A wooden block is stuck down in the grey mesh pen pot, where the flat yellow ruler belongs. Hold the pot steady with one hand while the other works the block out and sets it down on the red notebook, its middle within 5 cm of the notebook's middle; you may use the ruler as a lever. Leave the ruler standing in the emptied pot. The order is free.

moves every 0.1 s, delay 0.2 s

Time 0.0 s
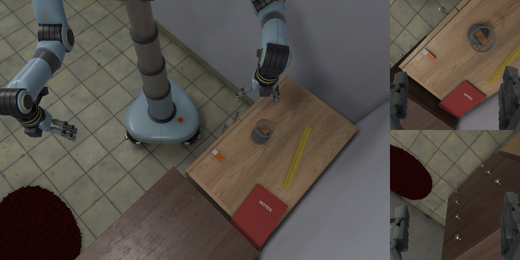C567 R384710335499600500600501501104e384680410 L552704366501600500600499501104e561671441

hold
L506497501499504500500
L515492501499510500500
L522488502498514501500
L525485502498516502500
R500499501 L525483501498516502500
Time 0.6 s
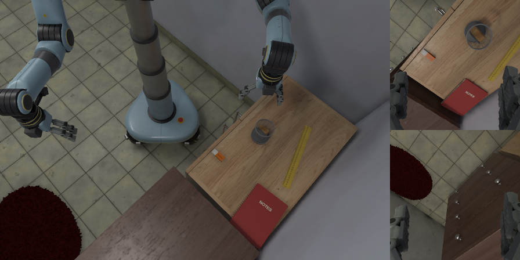C567 R384710335500600500600500501104e384680410 L556702366501600499600499492104e564669442

L524482500498516501500
L521484500497516501500
L519487501497516501500
L516490501497515501500
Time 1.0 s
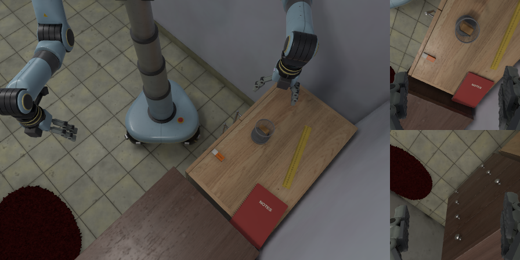C567 R384710335500600500600500501104e384680410 L566695367498600496595501468104e575656446

L512492501498513501500
L507495501498509500500
L503497500
hold
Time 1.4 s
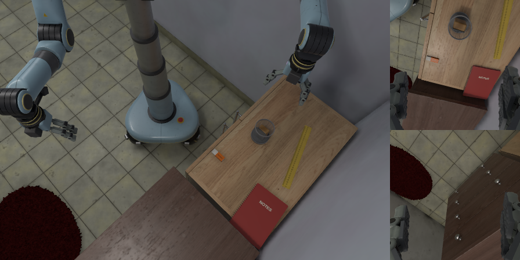C567 R384710335499600500600501501104e384680410 L572691367495600493586501450104e582645449

hold
hold
R500501500 L500501501
R500505500e500505500 L500505501e500505500
R500510501e500511500 L500509501e500511499
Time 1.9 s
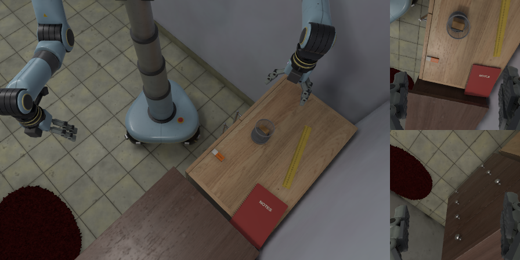C567 R384710335499600500600501501104e384680410 L572691367495600492585500448104e583644450

R500515501e500516500 L500514500e500516499
R500518500e500519500 L500518500e500519500
R500523500e500522500 L500524500e499523500
R500527501e500524501 L500527501e498526500
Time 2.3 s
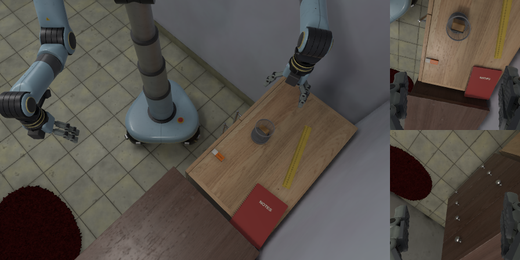C567 R384715335499600500600501501104e384684410 L572696367496600492586500448104e583647450

R500527501e500523501 L500526501e499525500
R500523501e500522500 L499523500e499523500
R499521500e500521500 L499521500e500522500
R499522500e500521500 L499520500e500521500
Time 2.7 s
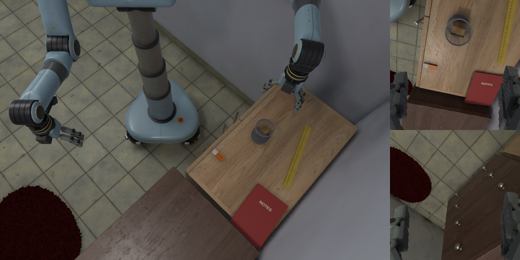C567 R384726335499600501600501501104e384693410 L573707367496600493586500448104e583657450

R500521500e500521500 L500520501e500520500
R500521501e500521500 L500521500e500521500
R500521501e500521500 L500520500e500520500
R500521501501500500500e500521499 L500519500e501520500
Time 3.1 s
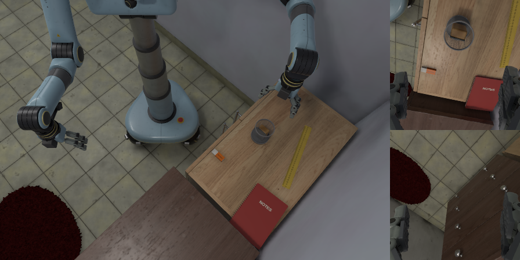C567 R384735335499600501600500501104e384702410 L572716367496600492586500448104e583666450

R500522501e500522499 L500520501e501520500
R500523501e500523500 L500522501e500522500
R500522501e500523500 L500521501e501521500
R500522500e500523500 L500521500500500500500e501521500
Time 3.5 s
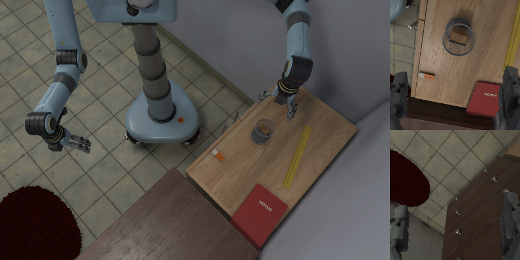C567 R384744335499600501600500501104e384711410 L572725367496600493586500448104e583675450

R500523500e500523500 L500521500e501521500
R500525501e500523500 L500523500e500521500
R500524501501500500500e500522500 L500522501e501520500
R500524501e500522500 L500521501e501519500
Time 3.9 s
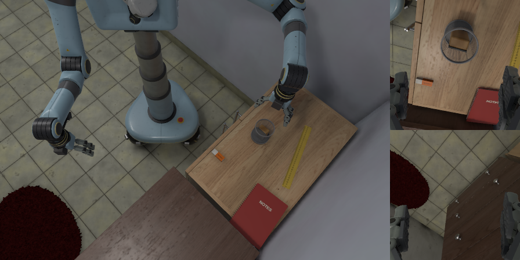C567 R384754335499600501600501501104e384721410 L572734367496600493586500448104e583683450

R499523501e500522500 L500520500e501518500
R499523502e500522501 L500520500e502518500
R500522501501500500500e500522500 L500519501e502517500
R500522501e500522499 L500519501e503516500
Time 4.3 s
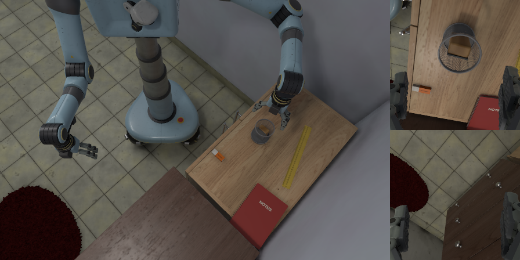C567 R384764336499600502600501501104e384730410 L572743367496600493586500448104e584691450

R500520501e500522499 L499517500e503514500
R500516501e500520499 L499513500e504511500
R500510501e500513499 L500508500e503506500
hold
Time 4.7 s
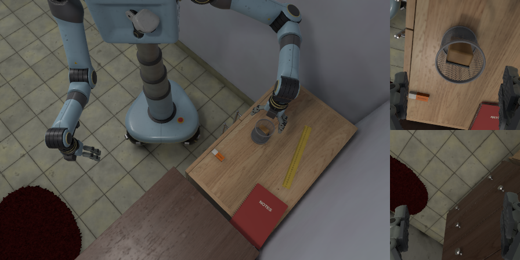C567 R384773336499600503600501501104e384739410 L572750367496600493585500448104e585698450

hold
hold
hold
L503513500
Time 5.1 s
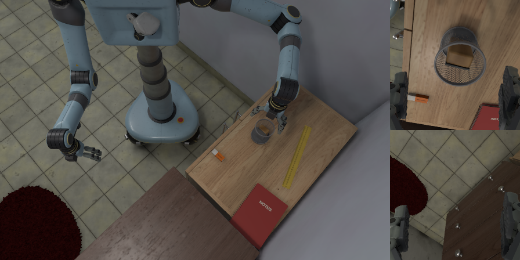C567 R384775336499600503600501501104e384743410 L572752367496600492585500448104e585699450

L505526499
L504533498
L501532497
L498525498
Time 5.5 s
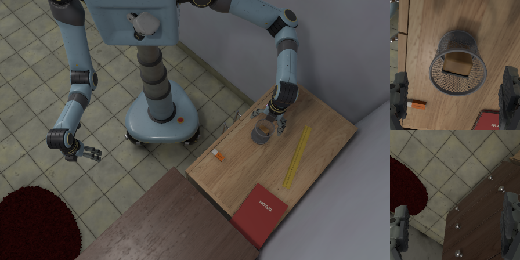C567 R384775336499600503600501501104e384743410 L574759367495600493586500448104e584704450

L498517499
hold
L500502500
hold
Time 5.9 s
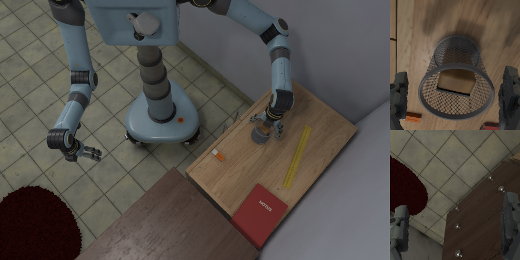C567 R384775336499600503600501501104e384743410 L574768366495600493586500448104e578714449

L499500501500500500460
L500500501500500500460
L500500500500500500461
hold
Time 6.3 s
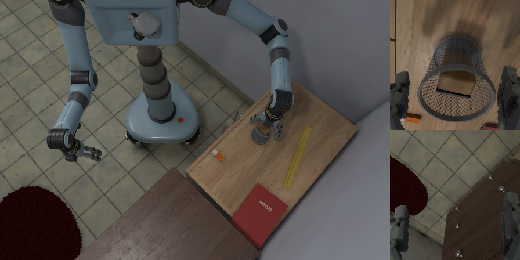C567 R384775336499600503600501501104e384743410 L574768366495600493586500448097e578714450

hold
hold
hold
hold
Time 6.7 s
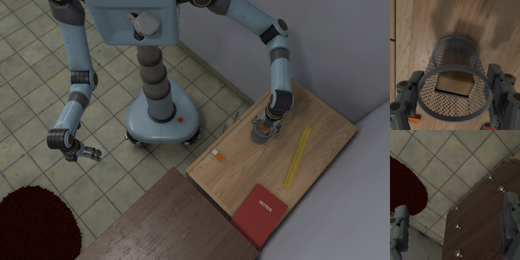C567 R384775336499600503600501501104e384743410 L574768366496600493586500448078e578714450

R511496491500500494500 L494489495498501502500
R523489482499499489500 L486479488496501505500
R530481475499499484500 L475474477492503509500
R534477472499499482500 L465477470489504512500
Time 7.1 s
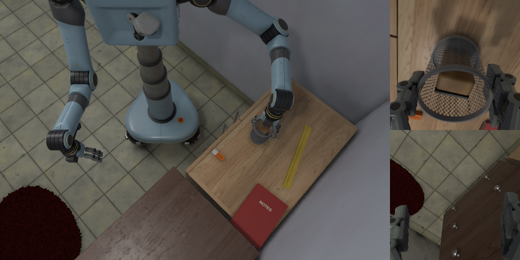C567 R387774334505600503600495501104e384742409 L572766364494599491585500447078e578714449

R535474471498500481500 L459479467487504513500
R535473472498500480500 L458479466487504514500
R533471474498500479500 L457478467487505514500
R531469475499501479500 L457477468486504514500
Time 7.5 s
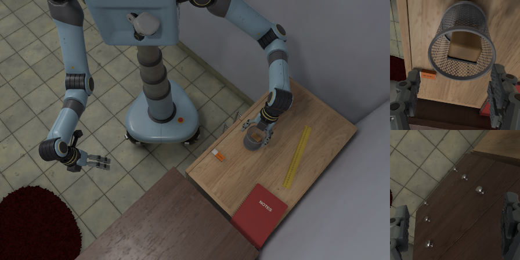C567 R401765323529596502596471502104e385734399 L558756352477595477582506443083e576716444

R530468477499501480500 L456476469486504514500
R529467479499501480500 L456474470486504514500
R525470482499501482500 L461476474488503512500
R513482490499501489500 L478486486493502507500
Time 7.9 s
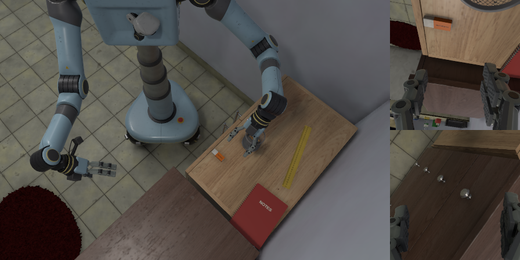C567 R414752313555584501584445502104e384725390 L540747338458582462576510436063e569723437

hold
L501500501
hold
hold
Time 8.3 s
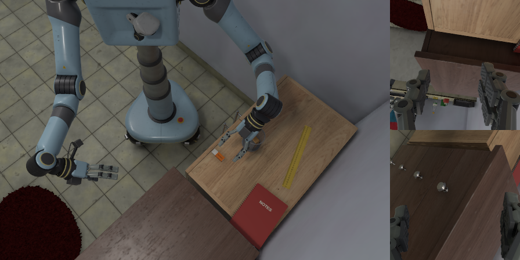C567 R419746309565576500576435502104e383721387 L532742333450575456574510433063e564727432

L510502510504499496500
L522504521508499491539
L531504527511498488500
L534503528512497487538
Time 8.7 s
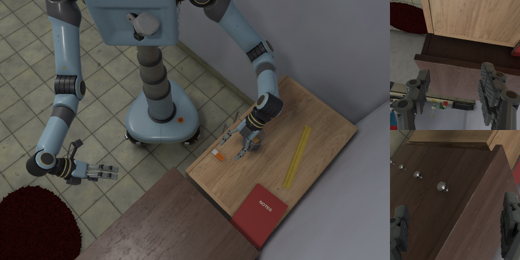C567 R419746309565576500576435502104e383721387 L535742336453578459575510434063e566726433

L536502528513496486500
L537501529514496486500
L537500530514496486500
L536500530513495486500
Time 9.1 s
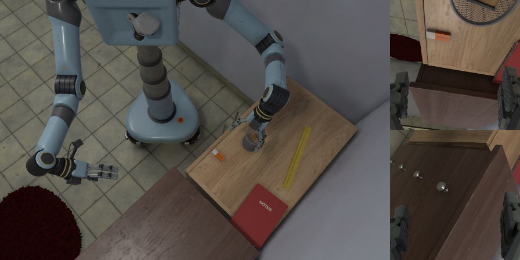C567 R419746309565576500576435502104e383721387 L549744347470591471579507439104e573718438

L534501529513495486500
L531504527512495487500
L519510516508496492500
L507514506504498496500
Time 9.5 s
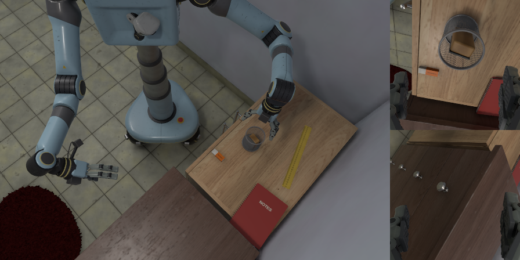C567 R419746309565576500576435502104e383721387 L563744359490599487584502446104e579711441

L500511501
hold
L500500500
hold
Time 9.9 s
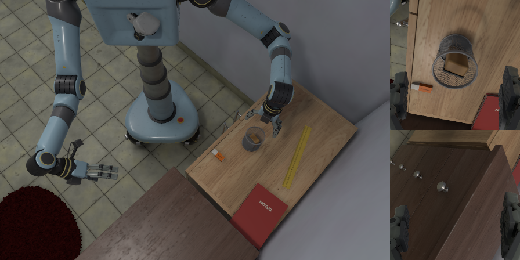C567 R419746309565576500576435502104e383721387 L566748362495600493585500448104e578712442

L500501499
L497509495
L493518490
L492525490
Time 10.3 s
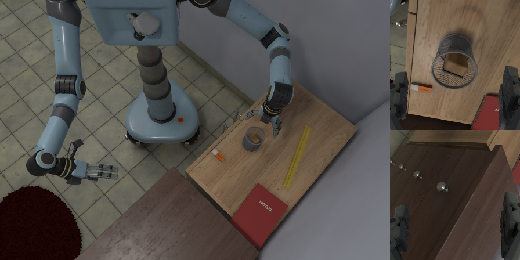C567 R419746309565576500576435502104e383721387 L566749361496600493586500448104e578713442

L495528493
L497530497
L498528498
L498521498
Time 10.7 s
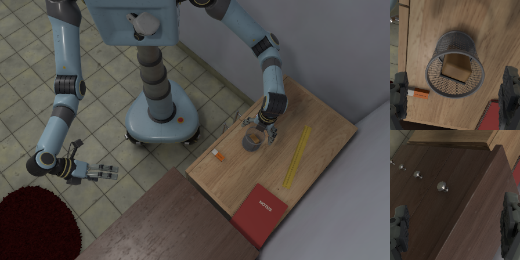C567 R419746309565576500576435502104e383721387 L564760358495600493586500448104e571722438

L499514499
L500507500
hold
hold
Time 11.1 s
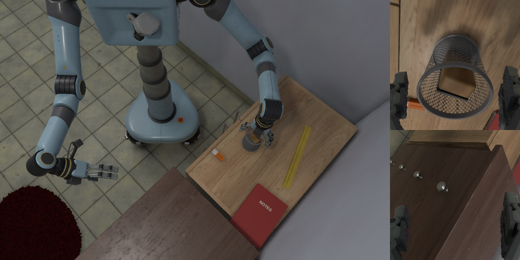C567 R419746309565576500576435502104e383721387 L563768357495600493586500448104e566727439

L499499500500500500460
L499499500500500500460
L500499501500500500460
hold
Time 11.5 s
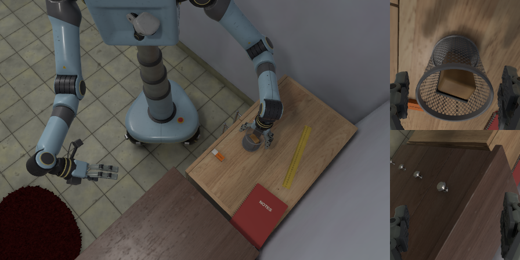C567 R419746309565576500576435502104e383721387 L563768357496600493586500448098e566728439

hold
L500500500
hold
hold
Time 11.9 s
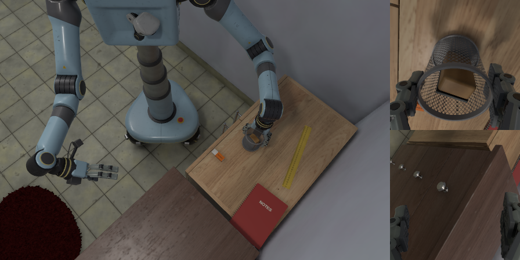C567 R419746309565576500576435502104e383721387 L563768357496600493586500448079e566727439

R509490494499500493500 L494489494497501502500
R517480489499501486500 L487480487495502505500
R519473485499502483500 L477476478492504509500
R519470485499502482500 L469478472489505512500
R519468486499502481500 L465479469487505513500
